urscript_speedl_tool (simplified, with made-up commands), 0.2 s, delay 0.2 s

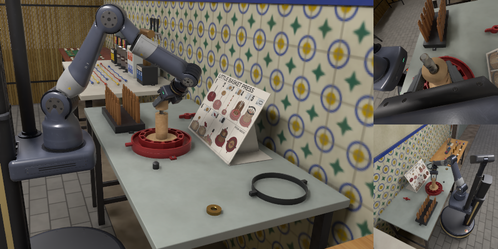R -94 394 1389, -52 64 57, 74 0 67, 52. Base. Camera 587, 1 33 94, 100 -3 0

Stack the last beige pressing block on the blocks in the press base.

speedl(in_tool([-0.021, 0.000, 0.017, 0.00, 0.00, 0.00]), a=5)
rq_move(152)
set_base([0.000, 0.000, 0.00])
